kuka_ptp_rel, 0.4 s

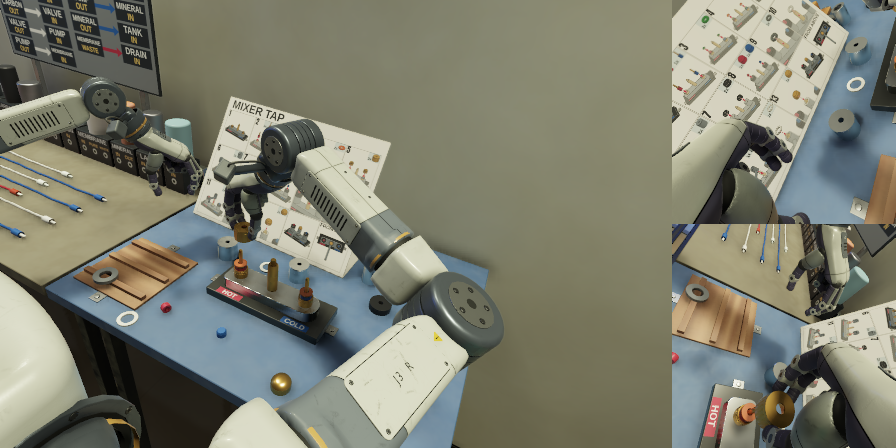R joints 81 20 -67 95 81 -73 3, 528 60 170, 0 0 -100, 35 94 0, 29, tips 15 25 124, 24 70 125, 6 68 125, -10 43 56, -22 41 51. L joints 70 60 -56 94 88 -71 -11, 595 300 141, 0 0 -100, -76 65 0, 51, tips 15 -14 124, 24 -80 126, 6 -80 125, -10 -40 66, -22 -39 59. Torso joints 641. Base. Camera 38 -308 576, 79 31 -53, 43 -89 12

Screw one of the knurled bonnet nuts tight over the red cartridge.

R: PTP_REL {A1 0.00, A2 -2.02, A3 -0.38, A4 -2.54, A5 -0.09, A6 0.30, A7 -1.45}
R: GRIP(14.2)
L: PTP_REL {A1 -0.05, A2 0.03, A3 0.02, A4 -0.07, A5 0.07, A6 0.04, A7 -0.11}
